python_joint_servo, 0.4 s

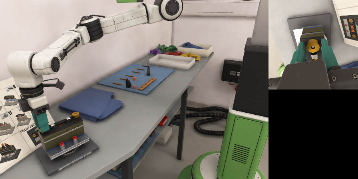R joints -42 79 -94 70 81 -82 38, 541 609 1001, 0 0 -100, 97 -26 0, 35. Torso joints 551. Base. Camera -36 934 1397, 47 -78 -42, -86 -50 -3
arm.servo_j([-0.734, 1.374, -1.647, 1.222, 1.412, -1.436, 0.666])
arm.gripper.move(0.035)
torso.move(0.551)
base.move(0.000, 0.000, 0.000)

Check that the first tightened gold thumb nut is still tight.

arm.servo_j([-0.738, 1.363, -1.650, 1.211, 1.403, -1.426, 0.663])
arm.gripper.move(0.000)
